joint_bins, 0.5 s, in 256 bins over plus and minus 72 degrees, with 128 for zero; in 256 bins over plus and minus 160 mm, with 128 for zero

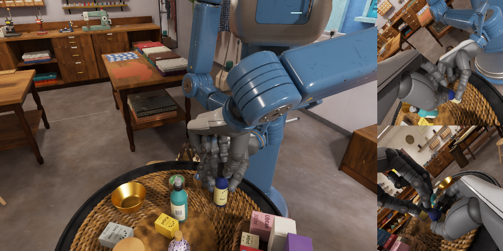R joints 4 10 -45 98 111 85 -12, 681 -133 1097, 97 0 -23, -1 -100 -1, 27, tips 21 41 176, 34 88 179, 9 89 178, -14 60 80, -31 60 72. L joints 73 5 -86 59 111 -84 -94, 688 -129 1161, 0 0 -100, 81 58 0, 12, tips 22 -50 176, 33 -83 178, 8 -84 177, -15 -61 79, -31 -59 72. Torso joints 708. Camera 1130 -98 1536, -83 -22 -51, -24 97 -2

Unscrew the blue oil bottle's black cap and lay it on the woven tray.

128 128 128 128 128 128 128 22 128 128 128 128 128 128 128 128 128 128 128 128 128 128 128 130 148 120 163 111 178 206 1 128 128 128 128 129 127 128 128 128 128 128 128 128 128 128 128
